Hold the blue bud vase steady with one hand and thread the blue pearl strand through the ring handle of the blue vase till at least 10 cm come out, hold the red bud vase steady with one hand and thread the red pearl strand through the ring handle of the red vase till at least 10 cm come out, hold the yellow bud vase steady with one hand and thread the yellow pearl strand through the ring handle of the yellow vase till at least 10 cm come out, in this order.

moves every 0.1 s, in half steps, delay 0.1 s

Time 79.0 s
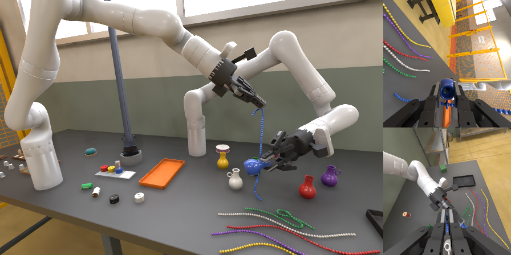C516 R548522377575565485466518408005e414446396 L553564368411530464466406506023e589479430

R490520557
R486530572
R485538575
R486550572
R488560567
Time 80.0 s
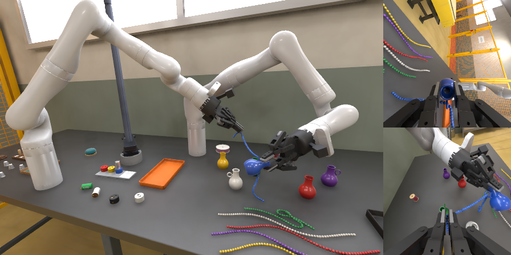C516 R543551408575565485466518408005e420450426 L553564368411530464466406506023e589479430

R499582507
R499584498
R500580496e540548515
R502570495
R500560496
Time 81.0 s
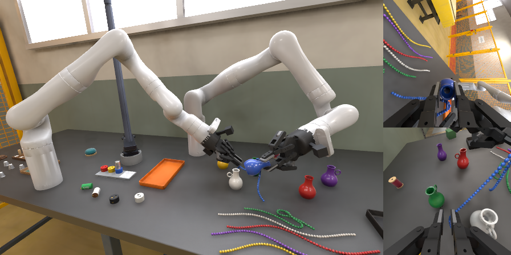C516 R543582408575564485466518408023e436470437 L553564368411530464466406506023e589479430

hold
hold
hold
hold
hold
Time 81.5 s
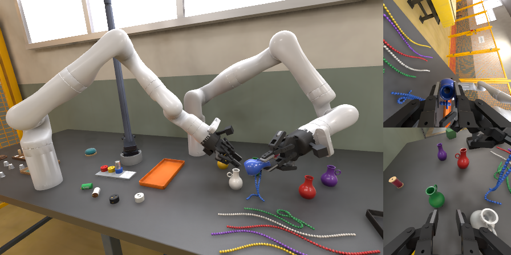C516 R543582408575565485466518408034e436470437 L553564368411530464466406506023e589479430

R501498502 L500496500501500497500
L500492500499500492500
R501494506 L502486499497498484500
R498492510 L502482499499496478500
R497490512 L504478500499496472500
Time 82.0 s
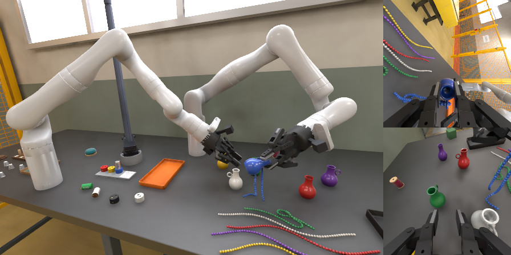C516 R543581409575564485466518408034e435469438 L553562368415537463458410506023e586474431

R498492510 L504476500498498466500
R498490510 L504474500497496464500
R499488513 L504476498497496464500
R498490514 L506482499498496466500
R499490512 L504484500498496466500
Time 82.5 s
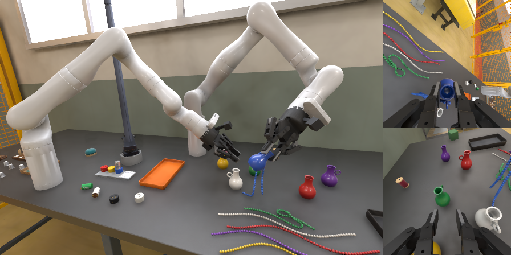C516 R542578412575565485466518408034e433467440 L554556368432561459431428507023e570452436

R499490512 L505488502497496464500
R499490512 L504492500497496464500
R498490510504504500500 L504492500498496466500
R497490499509508500500 L504492500498496466500
R499492487517514499500 L506492499497496464500
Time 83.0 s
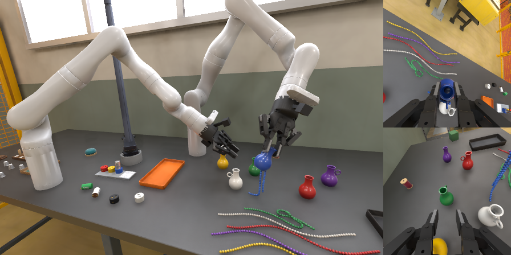C516 R541575415575565485464520409034e431466443 L556554368457578455411455505023e551438442

R499494474526522499481 L506492499497496464500
R498494466533530501500 L504492500498496466500
R499494459538534501500 L506494499498496466500
R498498457538534501500 L511500495497496469500
R498496452538534501500 L516510493497496473500
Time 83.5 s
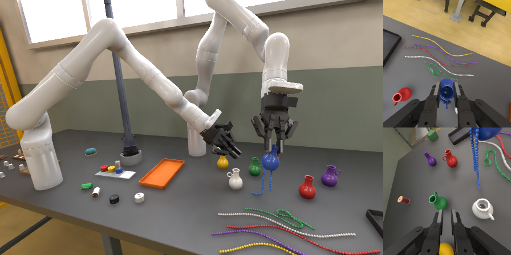C516 R541574406571569485442544431015e431462431 L558553367487586451401487503023e533429449

R498494457539536500500 L526528484498498481500
R499494454539538500500 L535542476499498487500
R498498457538536503500 L543556470e564530458
R499496454536536502500 L549562467
R497494455536538502500 L551566466
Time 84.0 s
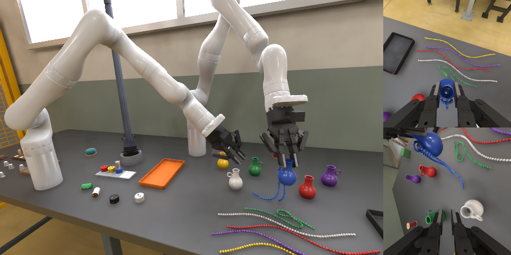C516 R541573394565575487425561475015e431460415 L567564361499587450400500501023e538432444

R498498457534540502500 L549564467
R499496454534540502500e504506480 L545558469
R498498457534540502500e504506480 L541550473
R498496452533540501500e505508482 L530538478
R498496457532540503500e507510486 L524528485
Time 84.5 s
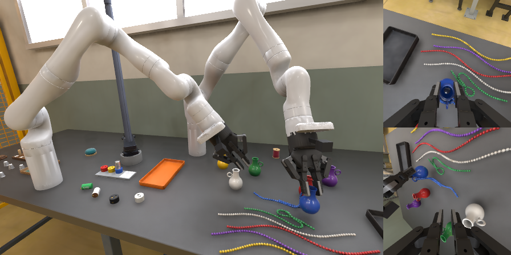C516 R540572381559580489424560526015e432461407 L579580353499587450400500501023e557445433

R497494455530542504500e509512490 L515518489
R499494454529542502500e509514491 L510510493
R498498457529542502500 L505506496
R497498455530544504500
R499494454529544502500 L500500500
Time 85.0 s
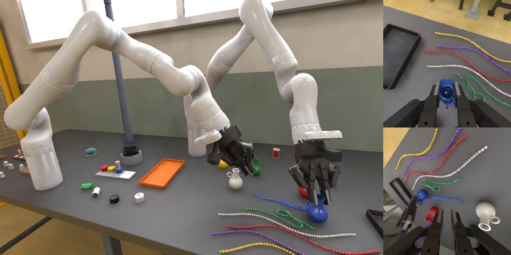C516 R540571369552585491443543570015e434464404 L582584350499587450400499501023e562450430

R499496454528544503500
R497498455526544504500 L500500500
R499494459526544504500
R499496454526546504500
R497500455524544505500e519536483
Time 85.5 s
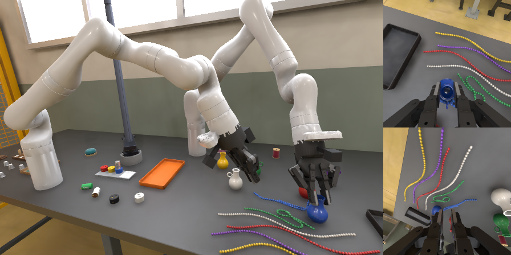C516 R540569357546589492480519596015e438471400 L582584350499587450400499501023e562450430

R499508463521538504500e519538485
R501516469519534503500
R499530474514526502500
R500536485509516500500
R500532496
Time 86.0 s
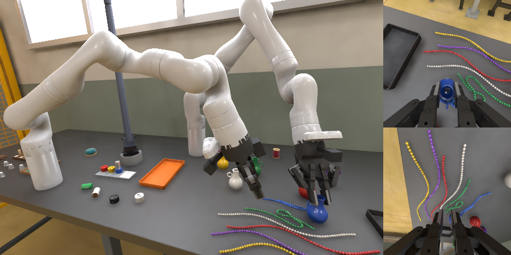C516 R539574348540591495512501599015e443481394 L582584350499587450400500501023e562450430

R499524498
R499514498
hold
hold
hold
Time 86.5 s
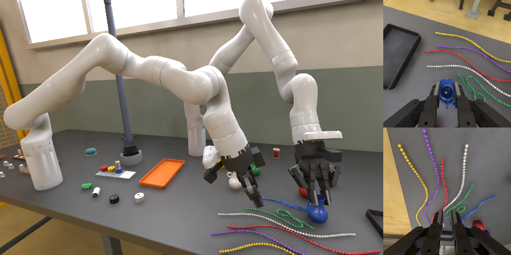C516 R539579347541591495513500599015e444483393 L582584350499587450400499501023e562450430

hold
R504506498 L500500500500500500522
R506514499
R510526498 L501498502
R516532497500498500500 L500496504
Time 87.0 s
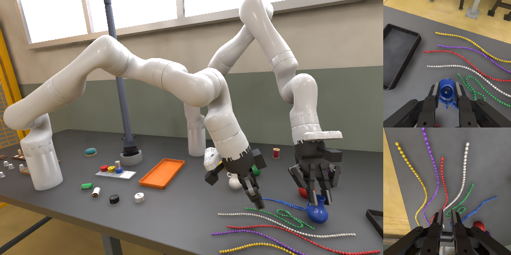C516 R540581347540591495513500599015e444484393 L582584350499587450400499501035e562450430

R519540498 L500486509
R519546498500498500500 L499476513
R519544498 L501458517
R517534494 L500448520
R513526499 L500440515
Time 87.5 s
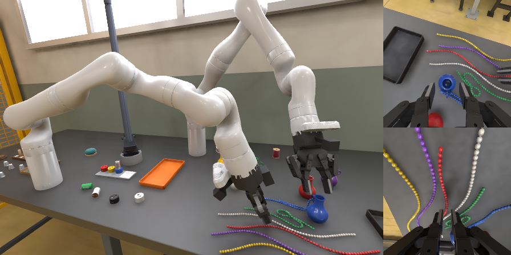C516 R545592346540591496511500599015e448496389 L582576354499586450400500501046e558445433

R508518499 L499446512
R504510500 L501458506
R502504499 L499470503
R503502501 L498486501
hold
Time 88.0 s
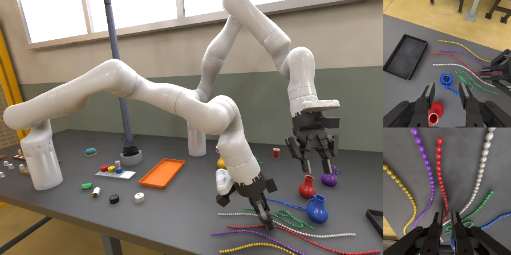C516 R547595346540591495511500599015e449500388 L582565356499586450400500501046e548438437

hold
hold
R500500500500500500493
R500500500500500500493
R500500500500500500486
hold
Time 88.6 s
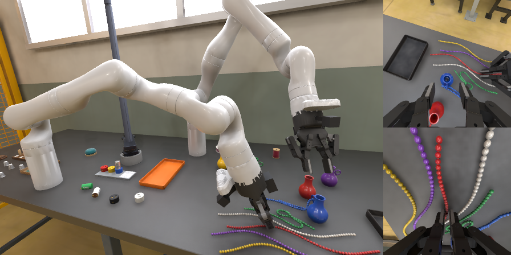C516 R547596346540591495511500599006e449501388 L582564356499587450400500501046e547438437

hold
hold
hold
R500492500
R500482500
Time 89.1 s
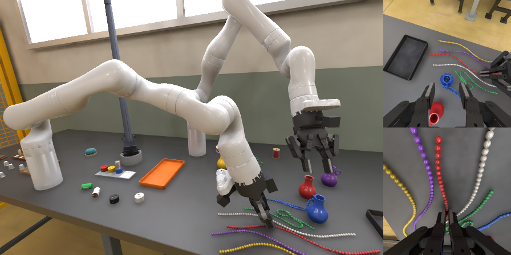C516 R547596346540591495511500599004e449501388 L582565356499587450400499501046e548438437

R500466500
R498454501499500498500
R498436501498500496500
R495424502498500495500e486444522
R492412501496502491500
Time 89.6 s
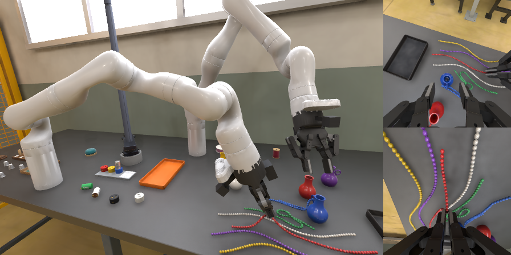C516 R547585346542591495511501599004e447493389 L582565356499587450400499501046e548438437

R489408500495504489500 L501500502
R490404502494504487500 L505500511502506499500
R491404504494504487500 L511498524502512499500
R492410501495504489500 L521498541500520500500
R494418501497502493500 L525500557500530500500
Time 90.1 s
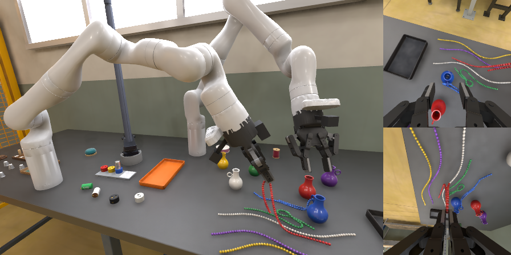C516 R544559347552585489514504599004e439472397 L584564359497587451400500505046e549438438

R494430501498500496500e481470515 L534504570500536500500e554514542
R498434501498500496500 L536506576500540500500
R499442503 L532510567499534503500
R498448505 L523512551499526503500
R495448513 L514514531501518502500
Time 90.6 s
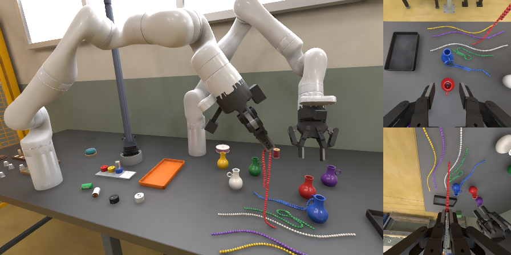C516 R543539347556582487516505599004e433463400 L592565377482587454407500537046e561442449

R493442523 L509512516500510500500
R490432531
R486430537 L501504502
R485430544
R484428547
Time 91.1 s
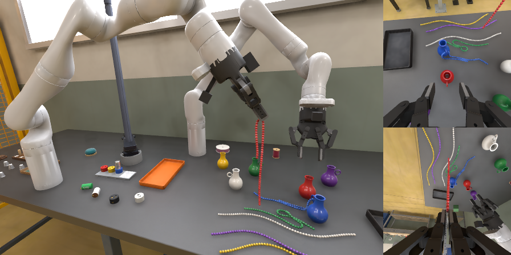C516 R540522354556582487516505599004e427456405 L594568382478587455411500545046e565444450

R482428548
R483430545
R485440540e486488524
R488450532
R494464525
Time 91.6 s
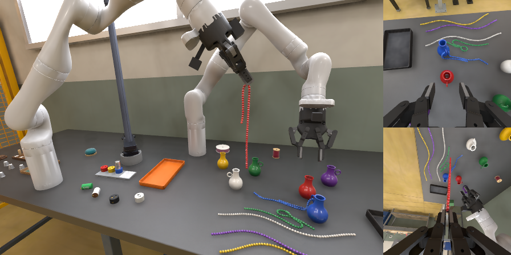C516 R535503367556582487516505599004e421449412 L594568382477587455411500545046e565444450

R496478515
R498492505
R499496503
R500498500
hold
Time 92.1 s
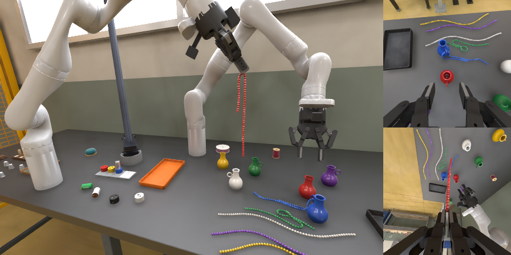C516 R534497370556582487516505599004e420448413 L594568382478587455411500545046e565444450

hold
hold
hold
hold
hold
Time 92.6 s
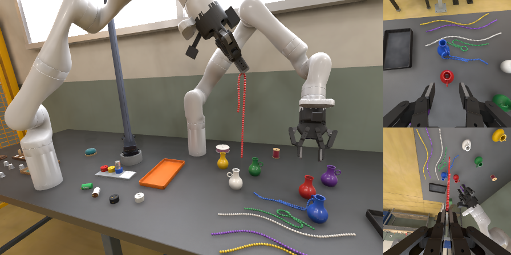C516 R534497370556582487516505599004e420448413 L594568382478587455411500545046e565444450

hold
hold
hold
hold
hold
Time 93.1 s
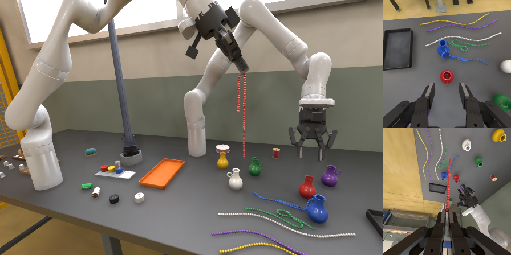C516 R534497370556582487516505599004e420448413 L594568382478587455411500545046e565444450

L498506496
L497516493
L493528490
L493534485500498500500
L492538482
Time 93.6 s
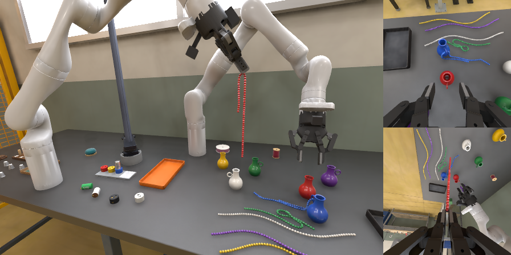C516 R534497370556582487516505599004e420448413 L593571380478587455411500545046e567446449

L491542480
L492536482
L492530486
L496520491
L497516493
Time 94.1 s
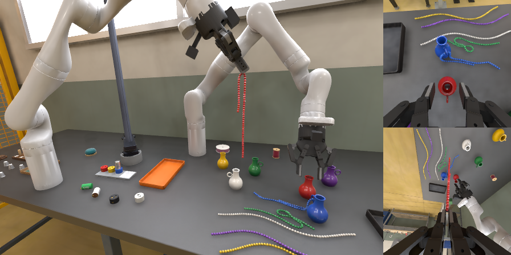C516 R534497370556582487516505599004e420448413 L591581375478587455410500544046e572451444

L498508495
L498506496
hold
hold
hold
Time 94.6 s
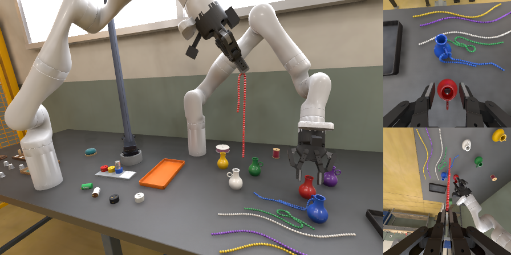C516 R534497370556582487516505599004e420448413 L591584374478587455410500544046e573453443

hold
hold
hold
hold
hold
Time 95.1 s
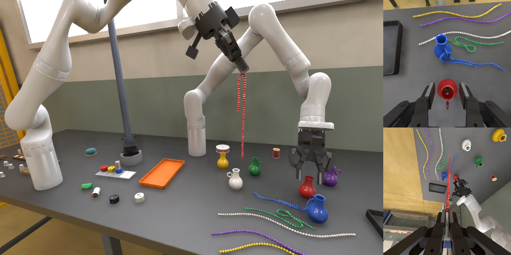C516 R534497370556582487516505599004e420448413 L591584374478587455410500544046e573452443

hold
hold
L500500500500500500460
L500500500500500500460
L500500500500500500460
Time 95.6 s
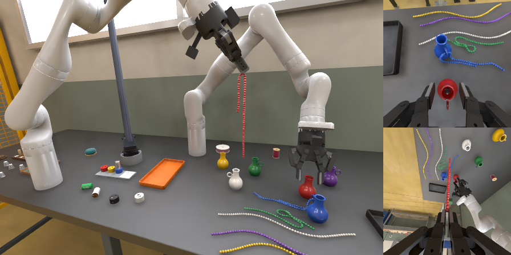C516 R534497370556582487516505599004e420448413 L591584374478587455410500544046e573452443

L500500500500500500460
L500500500500500500476
hold
L500496500
L500490500
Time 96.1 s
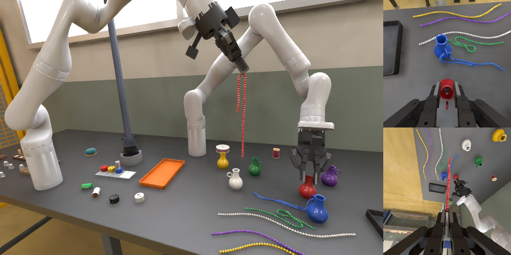C516 R534497370556582487516505599004e420448413 L591584374478587455410500544023e573452443

L502474499
L502458499
L500440500
L496430500502498504500
L491432495502496510500
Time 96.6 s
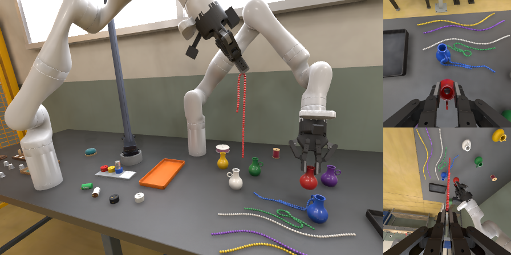C516 R534497370556582487516505599004e420448413 L590573374478587455410500544023e568448444

L482446493502494519500
L471468489503488527500e508504503
L461488487505484535500e524518496
L454502485505482541500
L453504484504480544500
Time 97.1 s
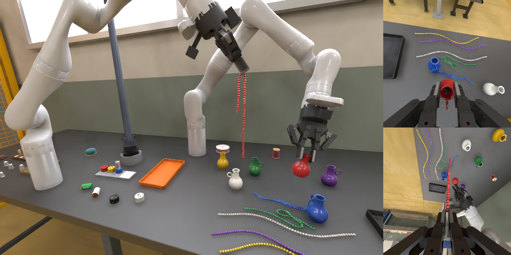C516 R534497370556582487516505599004e420448413 L583563371462581455409476533023e565446444

L453504484505480546500
L453506484505480546500
L453506484505480546500
L454506485505480546500
L453506484505480546500
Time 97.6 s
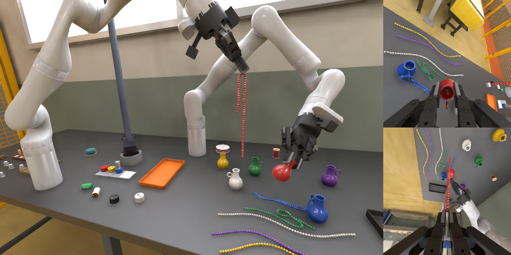C516 R534497370556582487516505599004e420448413 L569564367440562449423437514023e575455441

L453504484504480544500
L451504484506482543500
L454504485506482543500
L451504489504484538500
L448506492502486530500
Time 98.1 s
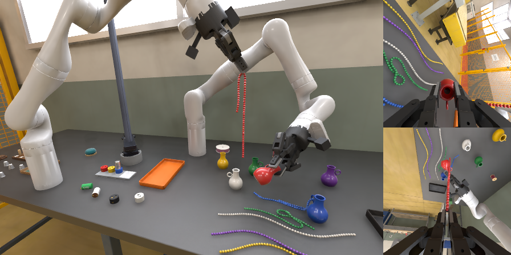C516 R534497370556582487516505599004e420448413 L556566362429538440454411497023e585467439

L446504498502490519500
L451504502502496510500e504504505
L460502505
L471502504
L483500501
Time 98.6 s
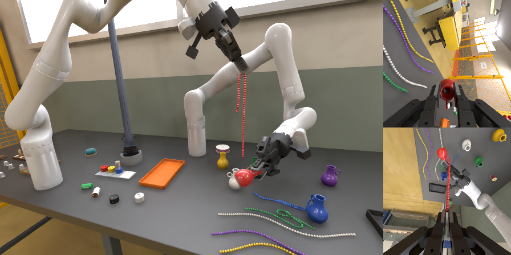C516 R534497370556582487516505599004e420448413 L544567362429530436466406494023e588471440

hold
hold
hold
R500502500 L499498503
L497496503
R500504500 L496492506
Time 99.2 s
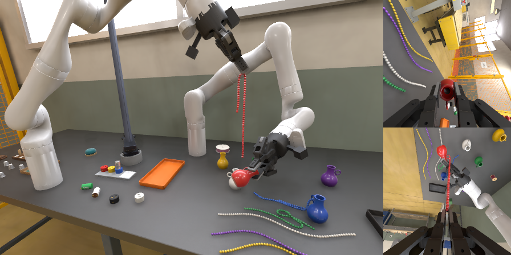C516 R534497370556582487516505599004e420448413 L542567362429530437466406494023e587470440

R500506500 L494490507
R500508500 L494490507
R499510503 L494490507
R499510503 L494492507
R500510500 L495496504
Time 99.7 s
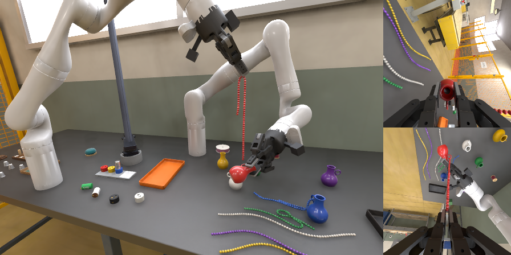C516 R534499370556582487516505599004e420448414 L541565364429530436466406494023e586467441

R499512498
R500514500 L500498500
R501516502
R500518500
R500524500
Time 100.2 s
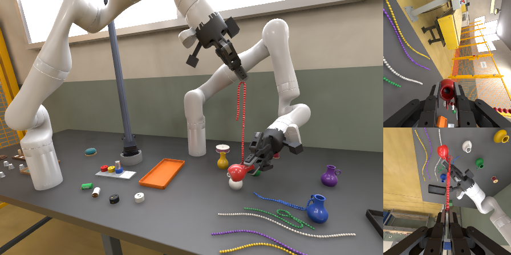C516 R534503370556582487516505599004e419448415 L540564365429530437466406494023e586467441

R500530500
R500540500
R500548500
R500558500
R500566500
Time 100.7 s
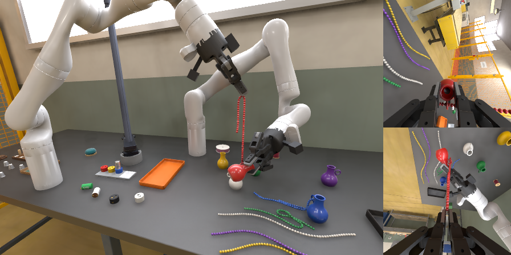C516 R534513370556582487516505599004e419448416 L540564365429530437466406494023e586467441

R498576501e511510510
R498578501
R500570500
R499556498
R499538498
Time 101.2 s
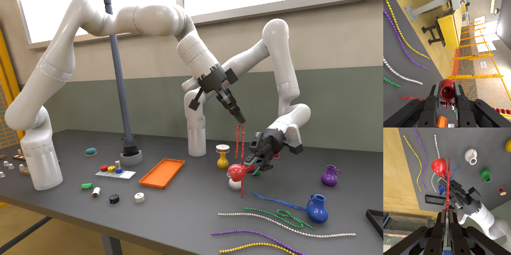C516 R534533371556582487516505599004e422450418 L540564365429530437466406494023e586467441

R500526500
R500512500
hold
R500500500
hold
